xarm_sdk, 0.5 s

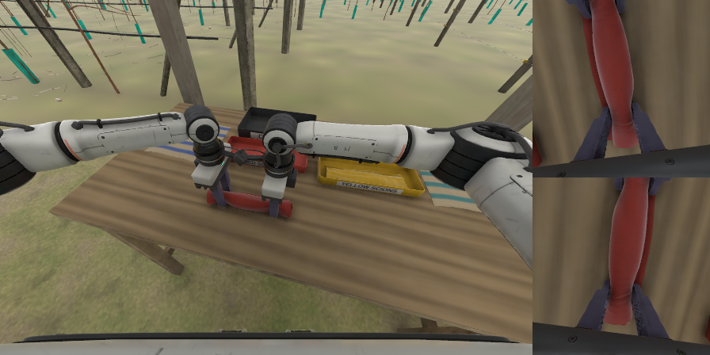R 433 -28 13, 1 0 -100, 97 -24 1, 36. L 470 131 13, 1 0 -100, -97 24 -1, 36. Base. Head 0 49. Camera 148 0 472, 66 0 -75, 0 -100 0
right.set_servo_cartesian([433.5, -27.7, 13.3, 179.6, 0.0, 76.2])
right.set_gripper_position(241)
left.set_servo_cartesian([470.3, 130.9, 13.2, -179.3, -0.1, -103.9])
left.set_gripper_position(240)
base.move(0.0, 0.0, 0.0)
head.move(0.0, 48.8)

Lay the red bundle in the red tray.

right.set_servo_cartesian([442.3, -29.9, 12.5, 179.8, 0.0, 76.2])
right.set_gripper_position(151)
left.set_servo_cartesian([478.1, 128.6, 11.4, -179.9, -0.1, -103.9])
left.set_gripper_position(151)
head.move(0.1, 48.8)
